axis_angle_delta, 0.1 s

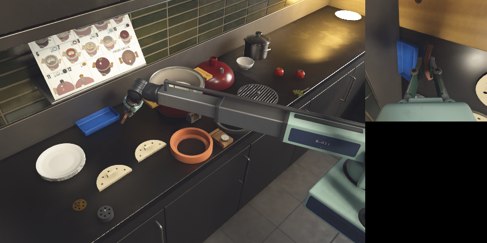R 980 383 97, 51 -2 -86, -84 -22 -49, 12. Base. Camera -44 955 1028, 56 -50 -65, -67 -75 0

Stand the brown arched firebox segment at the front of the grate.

position: -4.1 -0.2 5.3; rotation: -0.42 0.23 0.88 17.0; gripper: 0.0
base: 0.0 0.0 0.0
